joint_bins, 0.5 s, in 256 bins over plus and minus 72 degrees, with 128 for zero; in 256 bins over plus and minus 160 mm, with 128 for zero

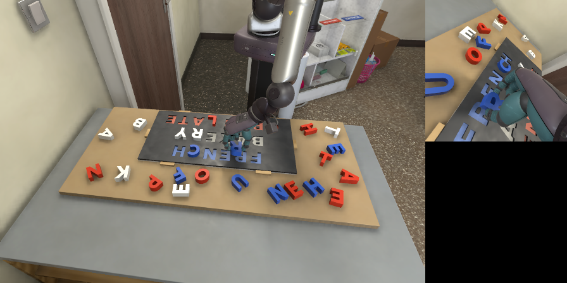R joints -37 55 -13 95 -43 41 128, 537 117 73, 0 0 -100, 44 -90 0, 21, tips 15 21 125, 16 68 126, 7 45 63, -10 43 56, -22 41 51. Torso joints 778. Base. Camera 1062 348 682, -60 -36 -71, -50 86 -2

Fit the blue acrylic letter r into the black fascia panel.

127 132 129 125 130 129 130 15 128 128 128 128 128 128 128 128 128 128 128 128 128 128 128 128 128 128 128
